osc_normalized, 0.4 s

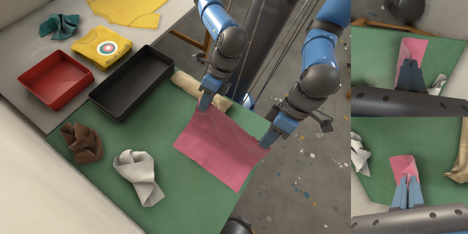R 428 29 929, 40 0 -92, -92 0 -40, 6. L 428 246 939, 40 -1 -92, 92 0 40, 3. Base. Camera 763 158 1503, -38 -28 -88, -60 80 1

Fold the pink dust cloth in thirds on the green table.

[-0.226, 0.002, -0.216, -0.009, 0.024, -0.003, 0.88, -0.225, -0.001, -0.214, -0.003, 0.021, -0.002, 0.92, 0.000, 0.000, 0.000]
